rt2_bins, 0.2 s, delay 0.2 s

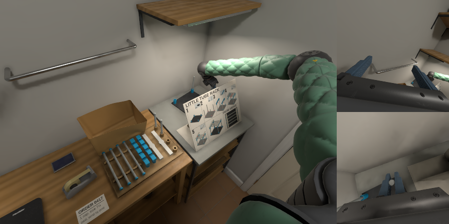R 863 -668 150, 5 -54 -84, -99 -10 0, 11. L 620 331 680, 91 -40 -7, -39 -92 6, 110. Base. Head -22 45. Camera 137 -30 810, 65 -26 -71, -37 -93 0

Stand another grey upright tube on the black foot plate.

0 128 128 119 128 128 128 255 128 128 128 128 128 128 0 128 128 128 128 128
